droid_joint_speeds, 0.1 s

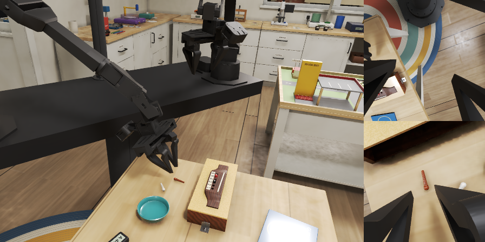R joints 50 36 92 -17 28 -147, 436 -71 800, 37 23 -90, 50 -86 -1, 26. L joints 52 25 64 3 94 53, 342 96 1009, -8 1 -100, -2 100 2, 66. Camera 890 -382 1228, -71 53 -47, 58 81 4

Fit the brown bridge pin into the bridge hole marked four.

[0.00, 0.21, -0.15, -0.13, 0.01, 0.18, 0.67, 0.00, 0.00, 0.00, 0.00, 0.00, 0.00, 0.00]
